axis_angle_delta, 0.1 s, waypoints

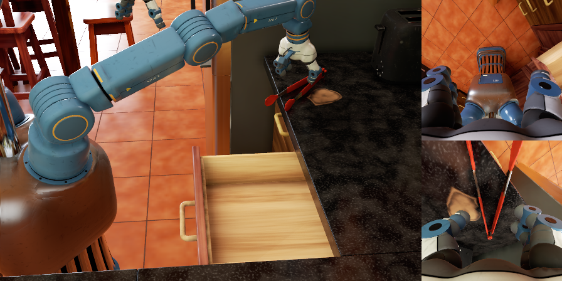R 654 -426 987, 24 2 -97, 9 99 5, 65, tips 0 -45 116, 15 43 118, -15 43 118. L 448 -24 1131, 0 0 -100, 0 -100 0, 115, tips 0 72 116, 15 -71 117, -15 -71 117. Camera -482 -955 1588, 66 49 -56, 59 -81 -1

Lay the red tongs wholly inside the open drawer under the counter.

right position: 0.2 -0.1 -0.3; rotation: -0.61 -0.79 0.07 0.3; gripper: 6.6; thumb: 0.0 0.0 0.0; index: 0.0 0.0 0.0; middle: 0.0 0.0 0.0
left position: -0.1 0.0 0.1
